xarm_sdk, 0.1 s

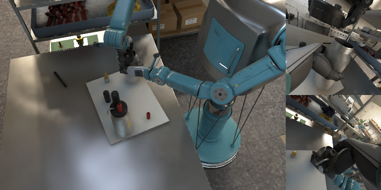R 472 -220 1070, 0 0 -100, -72 -70 0, 64, tips 15 7 124, 24 86 126, 6 86 125. L 430 -275 943, -17 -88 -43, -98 19 0, 74, tips 16 -6 124, 21 -100 126, 4 -90 125. Base. Camera 758 554 1888, -25 -53 -81, -89 46 -3
right.set_servo_cartesian([472.1, -220.2, 1070.1, -179.9, 0.1, -45.9])
right.set_gripper_position(569)
right.move_thumb(15.2, 6.9, 124.4)
right.move_index(23.9, 86.0, 125.6)
right.move_middle(5.9, 86.5, 125.2)
left.set_servo_cartesian([430.4, -275.4, 942.7, 179.4, -64.3, -100.3])
left.set_gripper_position(656)
left.move_thumb(16.2, -6.1, 124.4)
left.move_index(21.5, -100.4, 125.8)
left.move_middle(4.4, -89.9, 125.5)
base.move(0.0, 0.0, 0.0)

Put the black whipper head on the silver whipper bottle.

right.set_servo_cartesian([466.4, -227.5, 1072.1, -179.9, 0.1, -26.9])
right.set_gripper_position(438)
right.move_thumb(16.1, 23.6, 123.3)
right.move_index(23.0, 77.0, 125.5)
right.move_middle(6.0, 77.7, 124.2)
left.set_servo_cartesian([430.4, -274.9, 938.2, 179.2, -63.9, -100.2])
left.set_gripper_position(520)
left.move_thumb(12.7, -23.9, 123.4)
left.move_index(21.4, -96.8, 126.7)
left.move_middle(4.4, -80.8, 124.9)
base.move(0.0, -0.2, 0.0)
